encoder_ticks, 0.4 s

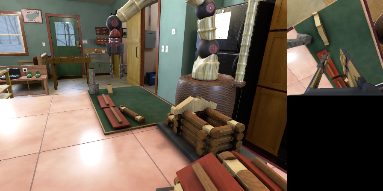R joints 32 12 29 88 -2 51 -76, 510 -307 148, -3 -2 -100, -72 70 1, 38. Torso joints 293. Camera 1075 524 331, -66 -69 -30, -73 68 1
2410,2183,2382,3054,2020,2630,1183,38,293

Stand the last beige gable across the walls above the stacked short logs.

2518,2259,2375,2988,2045,2613,917,38,293
